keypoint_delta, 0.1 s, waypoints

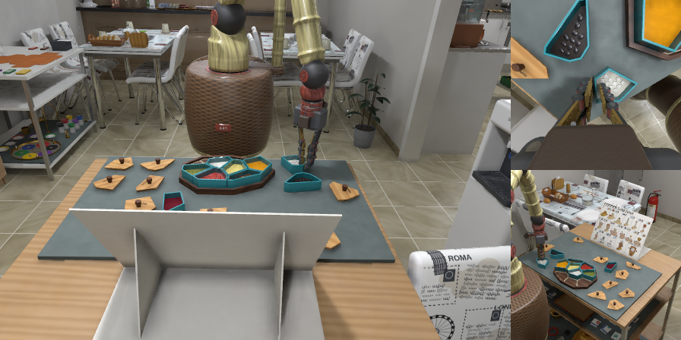R 178 544 1055, 1 100 0, -83 0 55, 15. Base. Camera 599, 1 48 87, 100 -3 0

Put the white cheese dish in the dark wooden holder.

R501504500485500508511500492 B501500500
